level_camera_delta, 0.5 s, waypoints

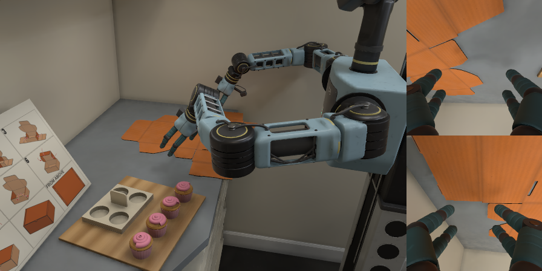R 72 536 1392, -41 88 22, -26 12 -96, 58, tips 19 -37 131, 19 38 131, -19 37 131, -19 -36 131. L -67 515 986, -37 84 39, -58 12 -81, 95, tips 19 55 131, 19 -56 131, -19 -55 131, -19 55 131. Base. Camera 1463, 1 45 89, 100 -3 0

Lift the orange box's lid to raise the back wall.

R586499400479496457499t500500500i500500500m500500500r500500500 L480476513540492475499t500500500i500500500m500500500r500500500 B500500500
